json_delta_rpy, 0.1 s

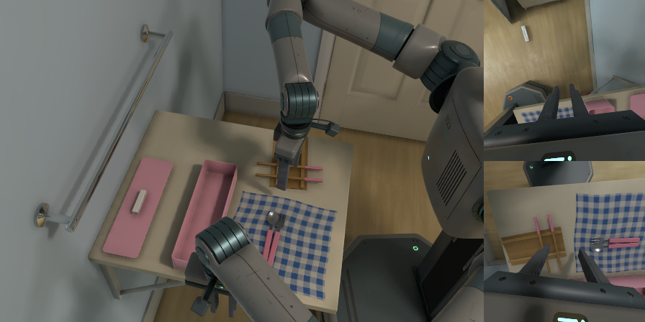R 455 -102 66, 0 0 -100, 45 89 0, 73. L 624 266 111, 0 0 -100, 96 -29 0, 26. Base. Camera 616 648 1057, -3 -62 -78, -100 3 2

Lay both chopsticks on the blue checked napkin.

{"right": {"position": {"x": -2.7, "y": -8.8, "z": -4.3}, "rotation": {"roll": 0.2, "pitch": -0.1, "yaw": 4.7}}, "left": {"position": {"x": -0.2, "y": -0.3, "z": 0.2}}}
